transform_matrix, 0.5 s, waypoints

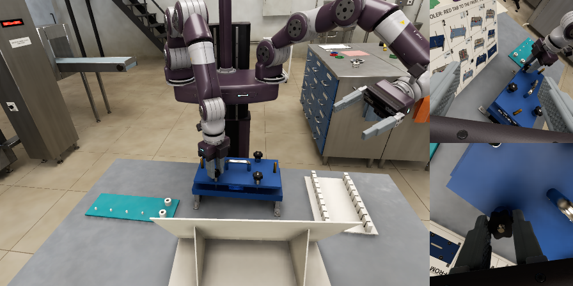R 438 -25 148, 1 0 -100, -71 70 -1, 28. L 513 329 372, 27 -88 -40, -87 -40 29, 94. Base. Camera 1075 39 651, -85 -8 -52, -7 100 -4
right matrix: -0.703 -0.711 0.006 0.438 -0.711 0.703 -0.004 -0.025 -0.002 -0.008 -1.000 0.148; gripper: 0.028
left matrix: 0.413 -0.871 0.266 0.513 -0.273 -0.397 -0.876 0.329 0.869 0.289 -0.402 0.372; gripper: 0.094
base: 0.000 0.000 0.000

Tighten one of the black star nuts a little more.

right matrix: -0.961 0.278 0.007 0.437 0.278 0.961 -0.003 -0.024 -0.008 -0.001 -1.000 0.149; gripper: 0.000
